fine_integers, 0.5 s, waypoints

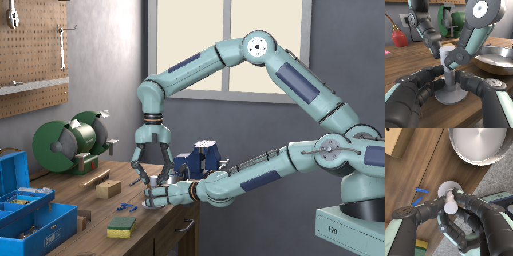R 488 -683 92, 0 0 -100, -94 35 0, 17, tips 0 -19 176, 15 19 178, -15 21 177. L 484 -674 38, 30 -92 -26, -95 -31 1, 15, tips 0 21 177, 15 -15 177, -15 -19 177. Camera 1317 1010 573, -49 -86 -17, -87 50 2
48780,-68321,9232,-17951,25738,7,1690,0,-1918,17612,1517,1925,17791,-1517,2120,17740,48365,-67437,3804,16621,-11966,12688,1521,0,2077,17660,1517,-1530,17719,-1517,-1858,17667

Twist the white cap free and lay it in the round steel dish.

48777,-68203,9322,-26682,16570,-68,179,0,-1221,17325,1517,1261,17625,-1517,1558,17596,48365,-67448,3789,16604,-11952,12693,49,0,-570,16437,1517,379,16820,-1517,509,16619
